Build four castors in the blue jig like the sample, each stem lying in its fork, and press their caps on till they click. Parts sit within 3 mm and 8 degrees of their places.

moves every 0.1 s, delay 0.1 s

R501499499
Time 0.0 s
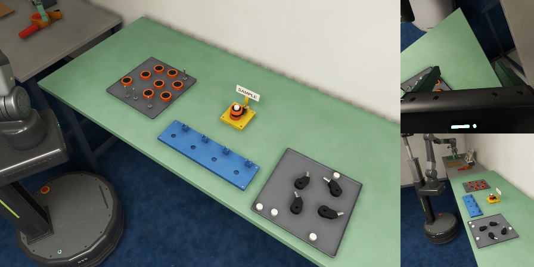C551 R336672548500600500453500588110e330588459

B501498501
R500500499 B502493503
B505486507
B507479510
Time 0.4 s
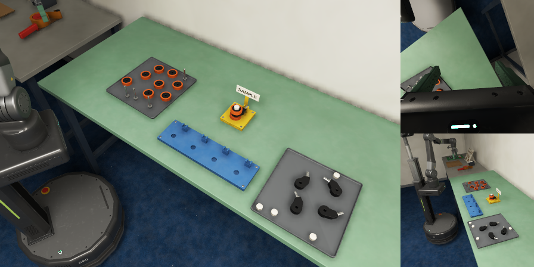C551 R337672546500600500452500588110e332588457

R502499498 B510472514
B512466517
B514460520
B516455522
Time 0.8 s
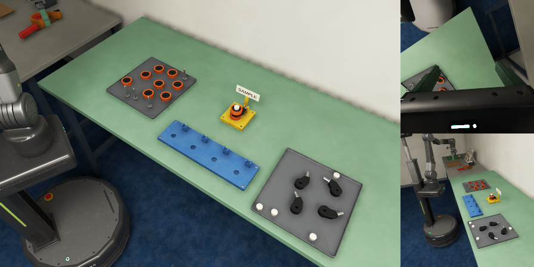C551 R343672537500600500447500585110e342588447

B518450524
B520446526
B522443529
B523440530
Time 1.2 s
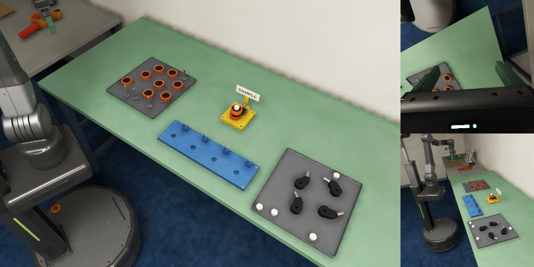C551 R352672524500600500442500581110e355588437

B523437531
B524435532
B525434533
B525434533
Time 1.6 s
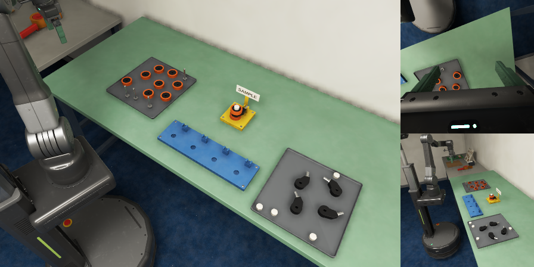C551 R365672507500600500434500575110e376588421

B524434532
B524436532
B523438531
B522440530
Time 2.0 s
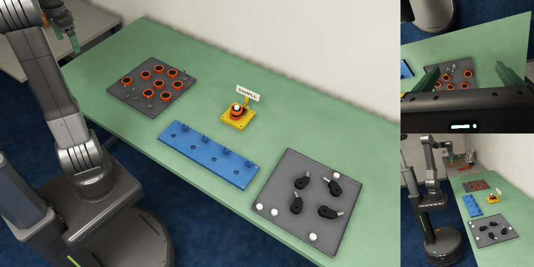C551 R381672491500600500427500568110e401588407

B521443528
B519448526
B517452523
B515457521
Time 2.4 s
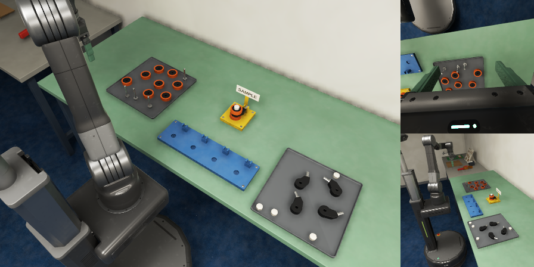C551 R397672478500600500421500561110e427588395

B514463519
B512469516
B509475512
B506481509
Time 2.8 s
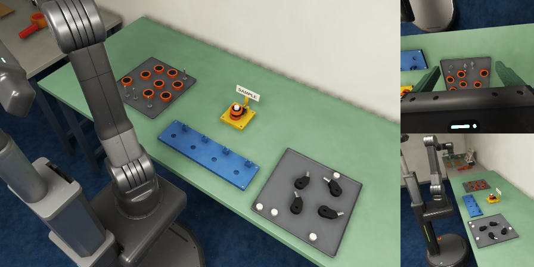C551 R405672472500600500418500557110e438588391

B504488506
hold
hold
hold
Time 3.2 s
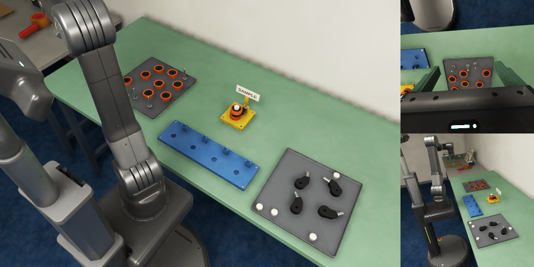C551 R408672471500600500417500556110e443588389

hold
hold
R507506501500500500460
R514515504500500500460
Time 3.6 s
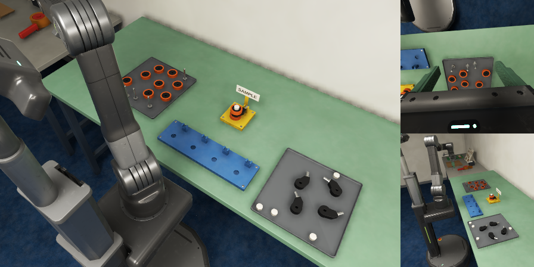C551 R408673471500600500417500556110e443588390

R522526507500500500460
R528534510500501501460
R533539511500501500460
R535541512501500500460
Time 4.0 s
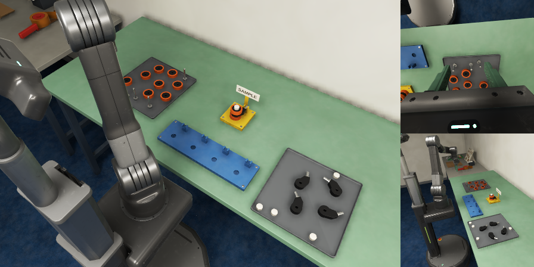C551 R420688475500600499418500557046e443589395

R535541512501500500500
R534541512
R534542511
R534542511500501500500
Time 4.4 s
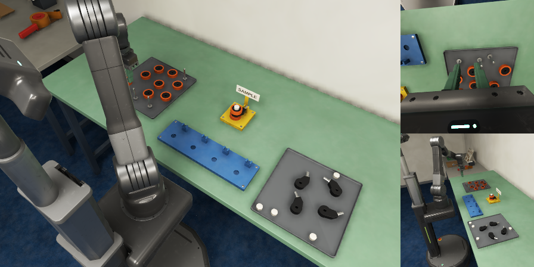C551 R435707481500600500418500557026e443593407

R532540511
R527537509
R519528505
R511518503
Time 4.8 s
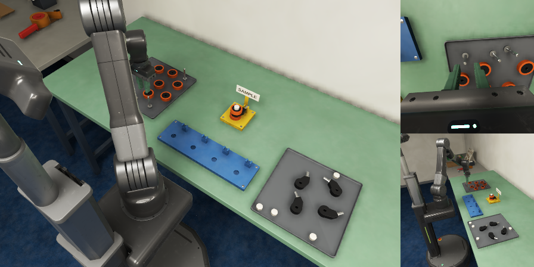C551 R446723485499600499418500557026e445598420

R505509501
hold
hold
hold
hold
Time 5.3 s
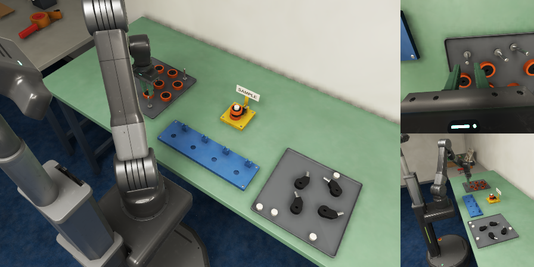C551 R447725486500600500418500557026e445599422

hold
R500498498
hold
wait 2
R501508499
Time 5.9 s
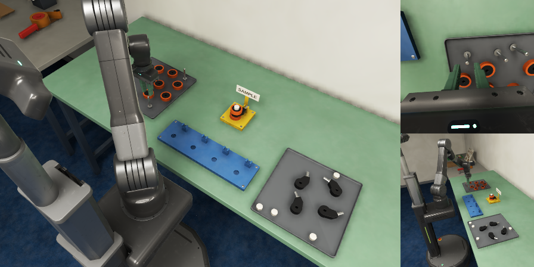C551 R447725486500600500418500557026e445599422

R501516498
R501523498
R500525499501500500500
R500519499
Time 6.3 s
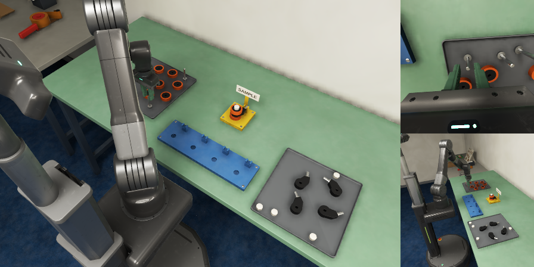C551 R447735485500600500418500557026e444603428

R500511499500500500474
R501505499
R501502499
R500500499
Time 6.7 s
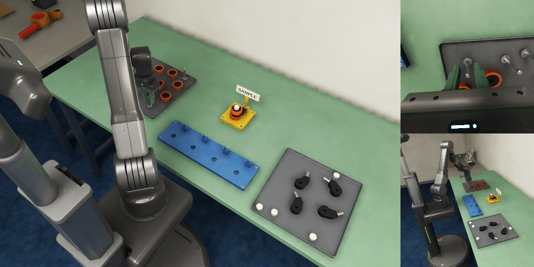C551 R447738486500600500418500557026e443605431

hold
hold
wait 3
R501490499
R502481497
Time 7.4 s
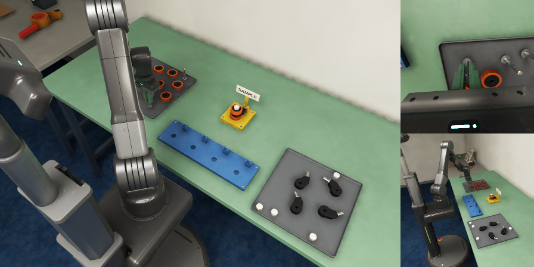C551 R447738485500600500418500557007e443604430

R509473490
R518470482
R528477472
R535487465
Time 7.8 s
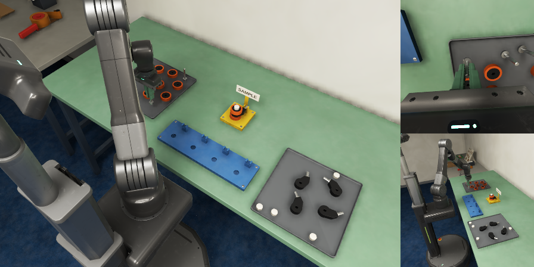C551 R453726480500600500418500557007e449597418

R538494463
R539497462
R539498461
R539498462
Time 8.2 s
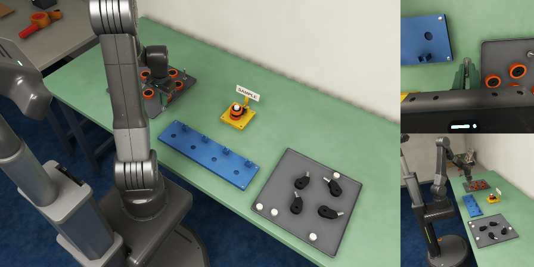C551 R470724464499600500418499557007e456592407

R539499462
R538499462
R538498462
R539499462
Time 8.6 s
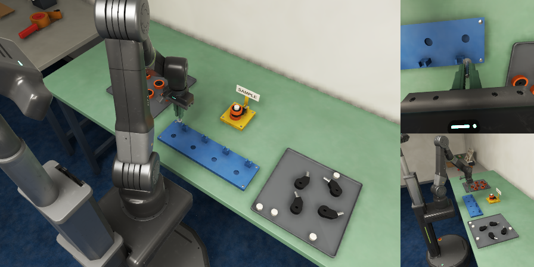C551 R487723447499600500418499557007e463589399

R539499463
R539499463
R539499462
R539499462
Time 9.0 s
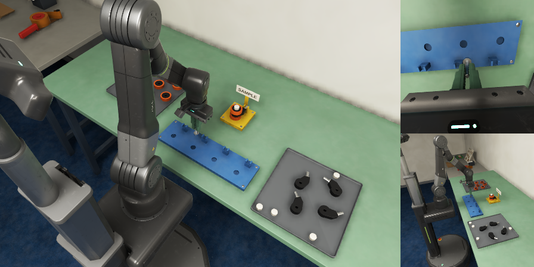C551 R502723433499600500418499557007e467588394

R539499463
R539499463
R539499463
R539501463
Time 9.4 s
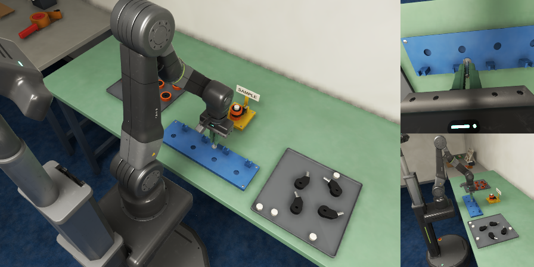C551 R521723415499600501418499557007e476588389

R536505465
R532508470
R522511479
R512512489
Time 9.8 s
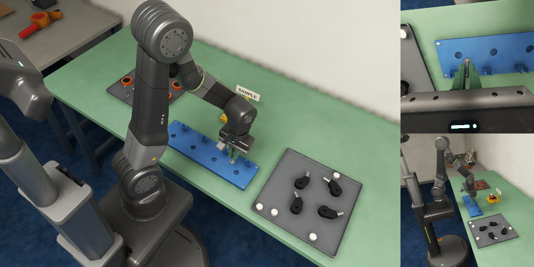C551 R534725402499600500418499558007e484590388

R505508496
hold
hold
hold
